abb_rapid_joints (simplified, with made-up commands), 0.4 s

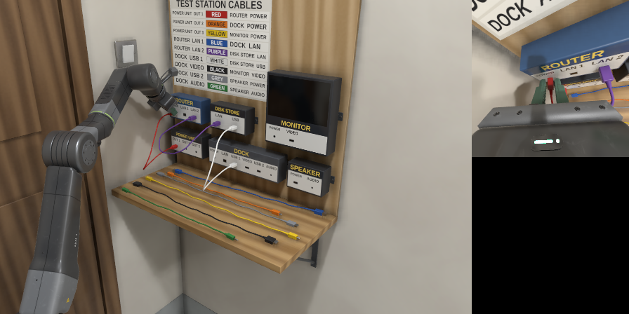R joints -30 39 25 -8 69 37, 748 285 1041, 70 25 -67, 1 -94 -34, 17. Torso joints 125. Base. Camera -201 -777 1426, 72 58 -37, 63 -78 0
MoveAbsJ [-29.6,39.2,24.6,-7.6,68.9,36.7], v10, fine, tool0;
g_MoveTo 17.1;
Set_torso [124.6];
Set_base [0.0,0.0,0.0];

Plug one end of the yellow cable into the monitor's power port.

MoveAbsJ [-29.7,38.6,25.0,-8.0,68.9,36.9], v10, fine, tool0;
g_MoveTo 25.7;
Set_base [0.1,0.0,0.0];
